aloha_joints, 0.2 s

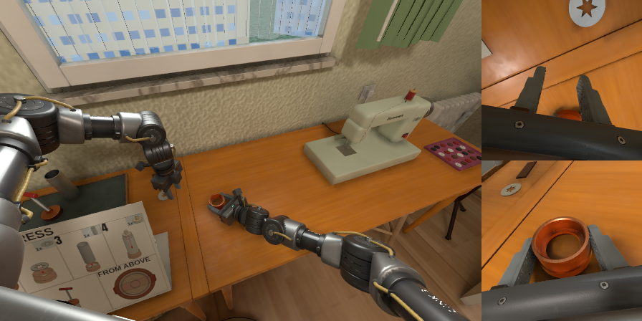R joints 45 1 -91 63 5 -7 -129, 560 198 779, 44 82 -36, 88 -47 0, 64. L joints 90 42 -115 94 -65 -2 44, 530 350 847, -1 0 -100, 99 -12 -1, 40. Torso joints 763. Base. Camera 146 20 1462, 69 13 -71, 19 -98 0
[1.575, 0.741, -2.007, 1.646, -1.140, -0.035, 0.772, 0.37, 0.786, 0.016, -1.594, 1.101, 0.079, -0.116, -2.248, 0.58, 0.763, 0.000, 0.000, 0.000]

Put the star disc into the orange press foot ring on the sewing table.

[1.575, 0.750, -2.007, 1.651, -1.137, -0.037, 0.769, 0.37, 0.787, 0.016, -1.594, 1.107, 0.075, -0.127, -2.246, 0.46, 0.762, 0.000, 0.000, 0.000]
